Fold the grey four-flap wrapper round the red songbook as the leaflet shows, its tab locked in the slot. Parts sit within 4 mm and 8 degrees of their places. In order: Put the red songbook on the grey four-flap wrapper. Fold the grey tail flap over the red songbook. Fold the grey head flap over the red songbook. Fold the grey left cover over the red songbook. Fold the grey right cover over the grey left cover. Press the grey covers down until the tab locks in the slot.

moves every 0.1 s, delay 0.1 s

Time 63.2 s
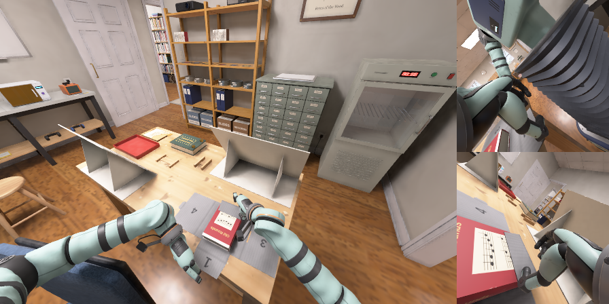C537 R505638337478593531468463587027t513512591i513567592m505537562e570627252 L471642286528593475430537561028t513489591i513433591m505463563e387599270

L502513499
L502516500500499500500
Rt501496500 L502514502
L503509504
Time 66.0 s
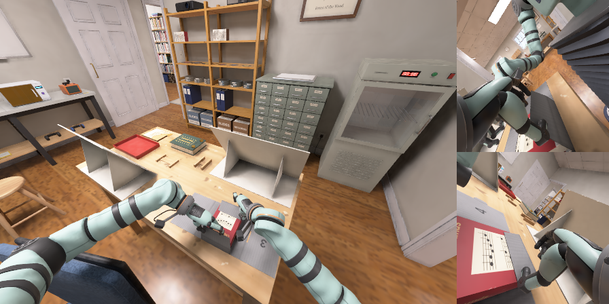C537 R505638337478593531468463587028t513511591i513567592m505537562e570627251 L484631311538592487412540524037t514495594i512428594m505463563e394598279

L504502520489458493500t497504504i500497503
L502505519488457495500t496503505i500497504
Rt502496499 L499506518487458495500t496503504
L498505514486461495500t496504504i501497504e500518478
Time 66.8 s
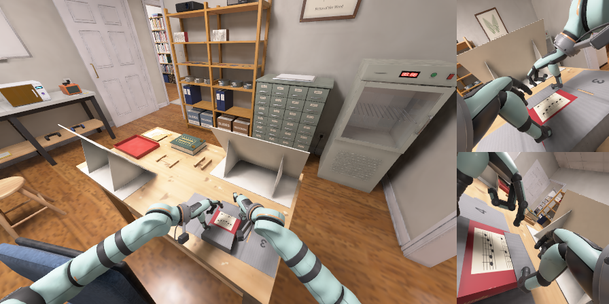C536 R505639338478593531468463587028t514511591i513567592m505537562e571627252 L485634326552586504448535422049t511503603i512419604m505463563e393613261

Rt502496499 Lt501498501
Rt502497498 Lt501499501
hold
Rt501499498
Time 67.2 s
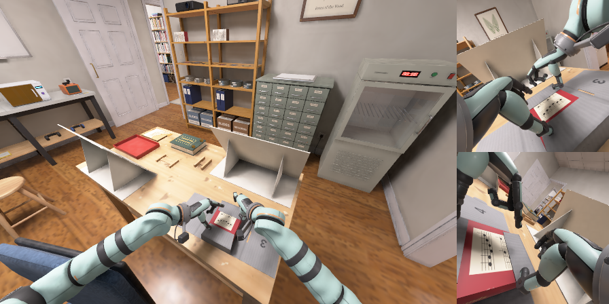C537 R505638338478593530468464587030t515509591i513567592m505537562e570626252 L484633326552586504449535422049t513502605i512416605m505463563e392612261

Lt500501500
Lt501501500e493488509
Rt500499498 Le483469521
Lt501502499e482459527
Rt500499498 Le487458526
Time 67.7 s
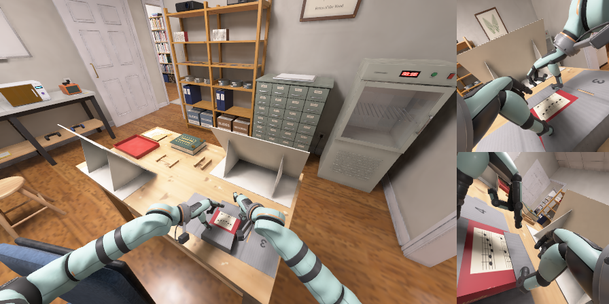C537 R505638338478593530468464587029t515510591i513567592m505537562e571627252 L485634326551586505449535422049t513502605i512416606m505463563e389606265

Lt500502499e492461524
Lt499502500e495465522
Lt499502500e499469521
Rt499498498 Le501472518
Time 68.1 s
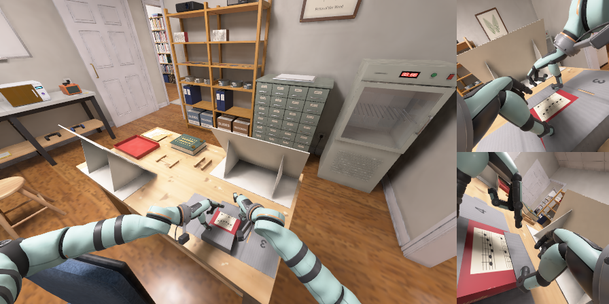C537 R505639338478593530468464587028t515511590i513567592m505537562e571627252 L485634326551586505449535422050t514503604i512416606m505463563e385590275

Le503476515
hold
Lt498502500
hold
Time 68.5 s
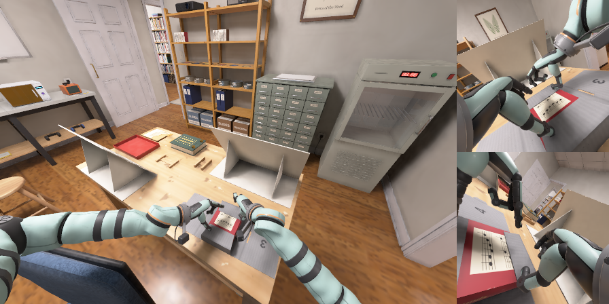C537 R505639338478593531468464587028t514511590i513567592m505537562e571627251 L485634326552586505449535422051t514504605i512416606m505463563e385580281

Lt498502499
hold
Rt499499499i500499500
Rt499501500i500498499 L498501502494492502500
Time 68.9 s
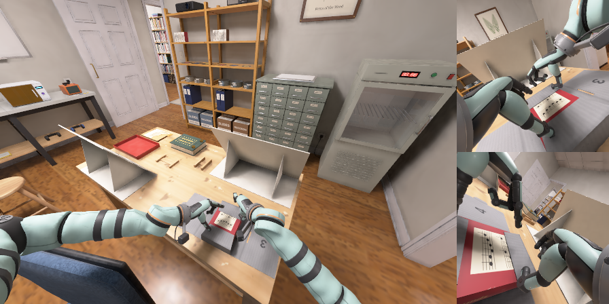C537 R505639338478593531468464587028t514511590i513567592m505537562e571627251 L485634326551586504449535422052t513505604i512416606m505463563e385580281

Rt499503500i500496499m500500498 L495504507485480505500t499502500i501499500
Rm500500497 L497505507485484506500t499503499i500498499
Rt499500500i500501500m500500499 L502503504489495505500t499501500i500499500
Rt502500500i500502500m500500502 L504502502492502505500t499503499i500496499
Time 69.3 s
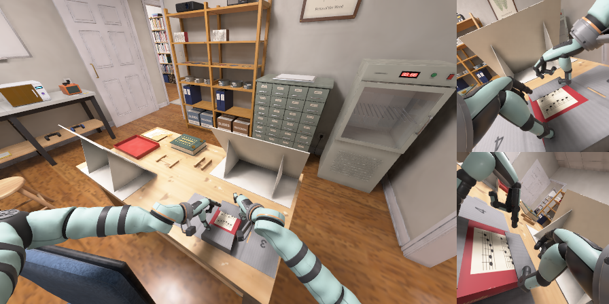C537 R505639338478593531468464587025t513513590i513564591m505537561e571627252 L483636328546589499463519409054t513506604i513416605m505463563e387578284

L504503502493504504500t500499500i500499499e512481517
L503504501493504504500t501502499i500496499
Rt500499500 L503505500493504504500t501500499
R503494498t499500500 L502504500495503503500
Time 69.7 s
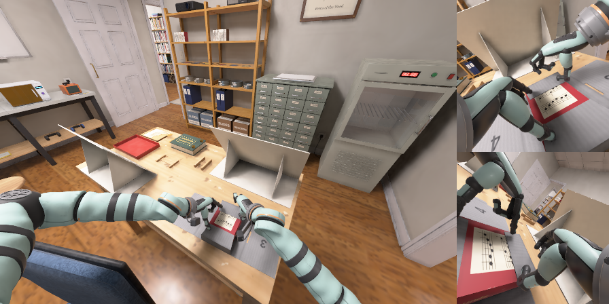C537 R505639338478593531468464587025t515513590i513566591m505537562e571627251 L484638329541590486459505409056t513508603i513416605m505463563e392571291

R507487497 Lt501498500
R516483491499502500500t499500500 Lt502497501
R526482483497506499500 Lt501496501
R530489471493512498500 Lt501495501
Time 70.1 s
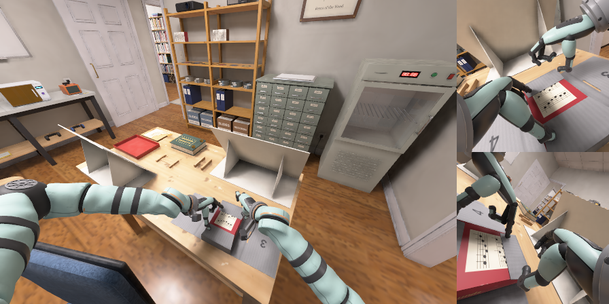C537 R509634336478593530469464588026t514513590i513566591m505537563e573627251 L484639329538591481456499410058t515509602i513412604m505463563e394568293

R529499459489517498500e494514471 Lt501494501i500499499
R527505453487521497500e496512471 Lt500494501
R527508451487522496500e498509473 Lt500496501i500498499
R527510451486522496500e497508473 Lt499498500
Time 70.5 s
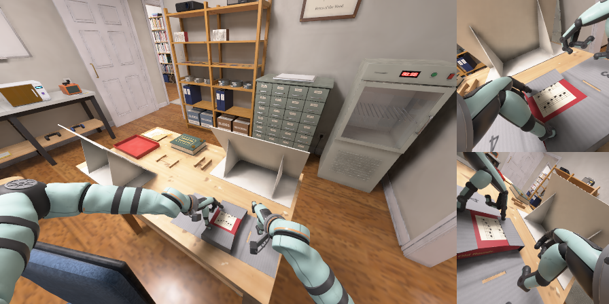C537 R521633319487597521490478597026t513513590i513566591m505537563e573632239 L484638329538591481456499410055t516506603i513413604m505463563e394567294

R527510450486523496500e494508472 Lt498499500
R524513454487521496500e489507469 Lt498500499i499497499
R520517461489518497500e485506467
R513519474492512497500 Lt498500500
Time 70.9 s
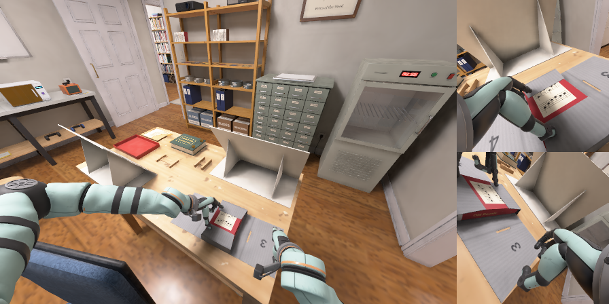C537 R533638298496600505522496598026t513513590i513566591m505537563e571635225 L484638329538591481456499410055t516506603i513413604m505463563e394567294

R506519487495506498500 Li500498499
R503515495497503499500
R501510498 Lt498499500
R500506499 Lt497499500
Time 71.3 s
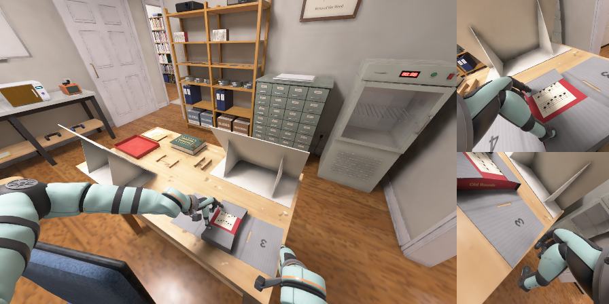C537 R537647291498600497534504594026t513513590i513566591m505537563e570636217 L484638329538591481456499410056t516506603i513412604m505463563e394567294

R500503499
R497501500
R494501502
R495500502i500500501 Lt497499500
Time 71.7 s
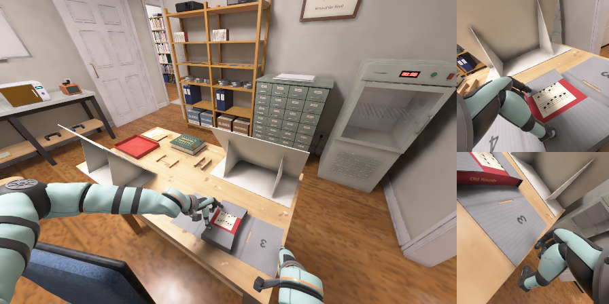C537 R536648291499600497534504594026t513513590i513566590m505537563e571636217 L484638329538591481456499410056t516506603i513412604m505463563e394568294

R497500501i500500502
Lt496499500
hold
hold
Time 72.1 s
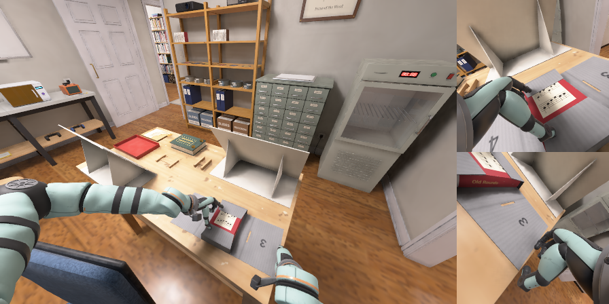C536 R535648292499600497534503594025t513513590i513565591m505537563e569636218 L484638330538591481456499410056t515506603i513412604m505463563e394567294

hold
Ri500501502 Lt496499500
hold
Ri500502502
hold
hold
Lt495499500
hold
Ri500503501
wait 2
Li501499499
Li501499499
Ri500503502 Li501498499
hold
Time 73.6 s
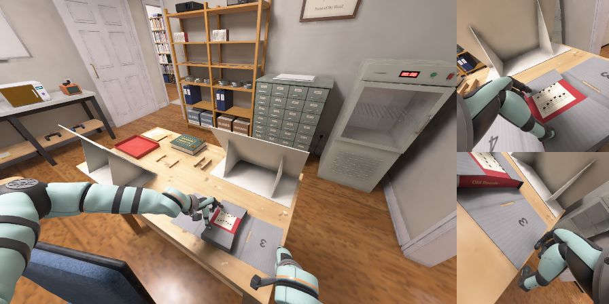C536 R535648292499600497534503594025t513513590i513565591m505537563e569636218 L484638330538591481457499410056t515506603i513413604m505463563e394567294

Lt495499500i500497498
Li500496498
Li500496497
Lt494499499i500495497
Li500495497
Ri500504502 Li500495497
hold
Li500496497
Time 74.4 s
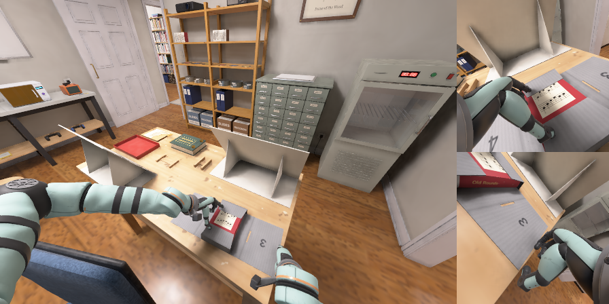C536 R535648292499600497534503594025t513513590i513565591m505537563e569636218 L484638330538591481457499410057t514506602i513411604m505463563e394567294

hold
hold
hold
Li500497498
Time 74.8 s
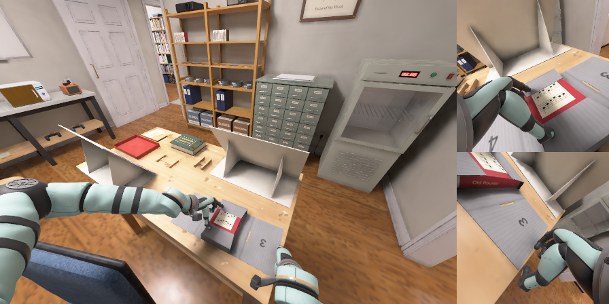C536 R535648292499600497534503594025t513513590i513565591m505537563e569636218 L484638330538591481457499410057t514506602i513410603m505463563e394567294

Li500497498
Li500497498
Li500497498
Li500497498
Li500497498
Li500497498
Li500497498
Li500497498
Li500497498
Lt494499500i500497498
Ri500505502 Li500497498
Li500497498
Li500497498
Li500497498
Li500497498
Li500497498
Li500497498
Li500497498
Li500497498
Li500497498
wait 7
Li501497498
Li501497498
Li501497498
hold
Li500497498
Li500497498
Li500497498
Li500497498
Li500497498
Li500497498
Li500497498
Li500497498
hold
hold
hold
hold
hold
hold
Ri500504501 Li499497498
Li499497498
hold
R499500501 Li500497498
R499499502500499500500 Li500497498
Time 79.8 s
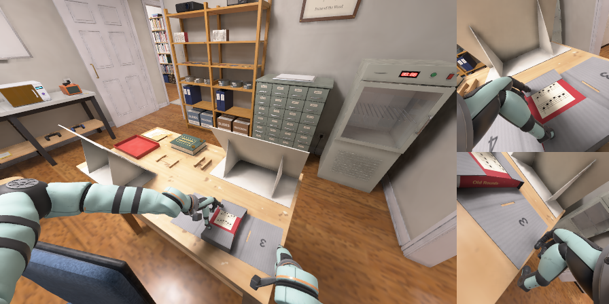C536 R535648292499600497534503594026t513513590i513566591m505537563e569636218 L484638330538591481457499410057t513506602i512410603m505463563e394567294

R500499501501496499500i500503502 Li500497498
R500498499503494498500e518496504
R500497499507494497500 Li501497498
R500496499512496495500i500501500 Li501497498
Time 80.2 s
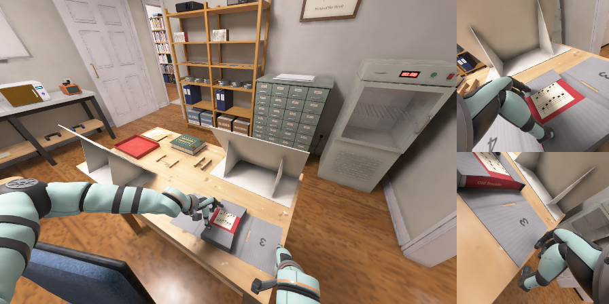C536 R535648292501600501529499596027t513513590i513568593m505537563e573635219 L484638330538591481457499410057t513506602i512410603m505463563e394567294

R498495500517500492500i501500500 Li501497498
R496494500520506491500i501499499 Lt496498500i501497498
R494495500517515497500i501498499 Li500497498
R492497501512523503500e466509493 Li500498498
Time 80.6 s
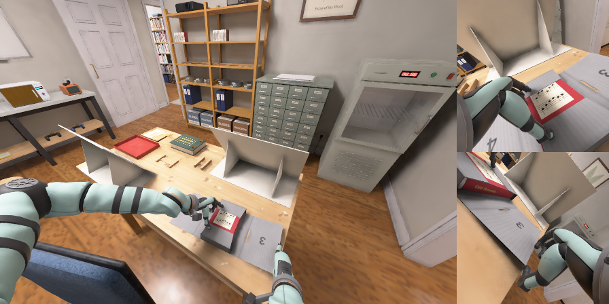C536 R534646293513596526532471590027t513513590i513568592m505537563e580633219 L484638329537591481456499410057t512506602i513410603m505463563e394567294

R492498502508525506500i501498499e457508494 Lt497499500i500498498
R493499503505523506500i501497499e458505494 Li500498498
R496499502503515504500 Li500497498
R498500500501506502500 Lt498499500
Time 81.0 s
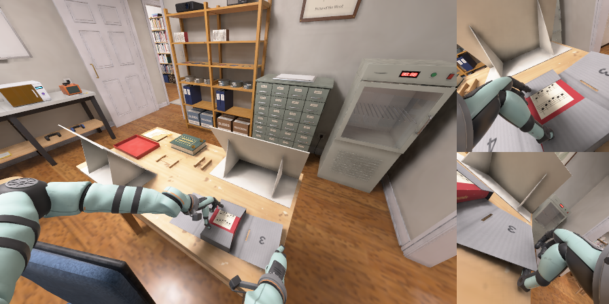C536 R532645294516594532563466570027t513513590i513568592m505537563e564637215 L484638330537591481456499410057t512506602i513411604m505463563e394567294

Ri501496499
Lt499499500
Li500497498
Ri501495499 Li500497498
hold
Lt500499501i500497498
Li500497498
Ri501495499
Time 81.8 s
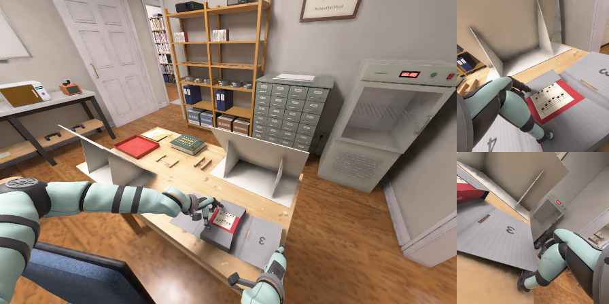C536 R532646294515594532565466568026t513513590i513566591m505537563e561637214 L484638330537591481456499410057t512506602i513410604m505463563e394567294

Lt501499500i501496498
hold
Li500496498
Lt502499500
Ri501495499 Li500497498
Li500497498
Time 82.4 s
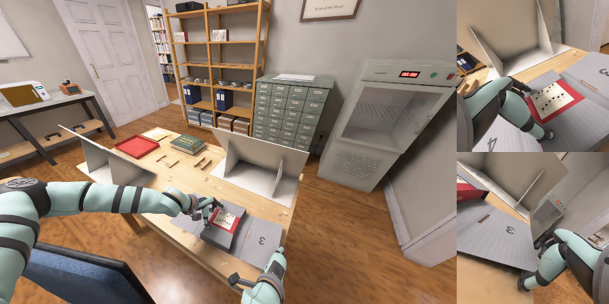C536 R532646294515594532565466568026t513513590i513566591m505537563e561637214 L484638330537591481456499410057t512506602i513410603m505463563e394567294

Li500497498
Li500497498
Li500497498
Lt502499501i500497498
Li499497498
Li499497498
Lt501499500
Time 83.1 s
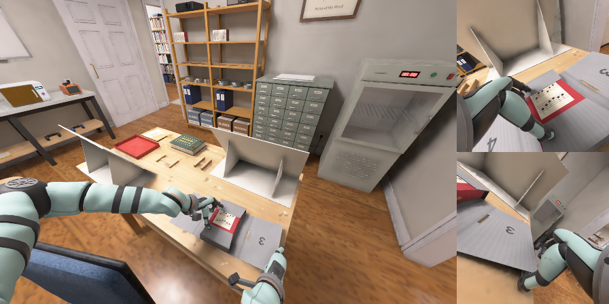C537 R532646294515594532565466568025t513513590i513565592m505537563e561637214 L484638330537591481456499410058t514507603i513410603m505463563e394567294

Li500497498
Ri501497499 Li500496498
hold
hold
Li500497498
Li500497498
Lt500499500i500497498
Li500497498
Ri501498499
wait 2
R499499500 Lt499499500
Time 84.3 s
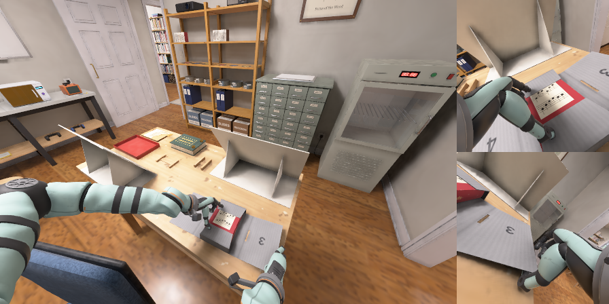C536 R532646294515594532565466568026t513513590i513565591m505537563e561637214 L484639330537591481456499410058t514507602i513410603m505463563e394567294

hold
Li501497498
Li501497498
Li501497498
hold
Li500497498
Li500497498
Li500497498
Li500497498
Li500497498
Lt499498500i500497498
Li500498498
Li500498498
Ri501498500 Lt498499500
hold
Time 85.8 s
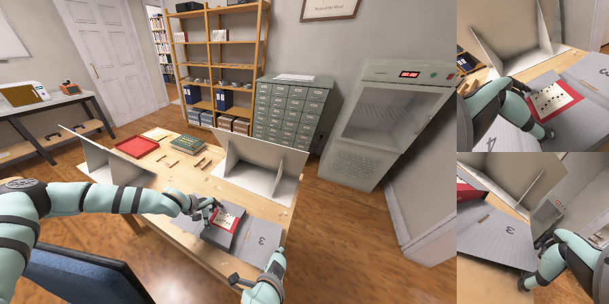C536 R532646294515593532565466568026t513513590i513565591m505537563e561637215 L484639330537591481456499410057t514506602i513410604m505463563e394567294

hold
Li500497498
Li500497498
Li500497498
Li500497498
Li500497498
Li500497498
Li500497498
Li500496498
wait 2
Li500497498
Li500497498
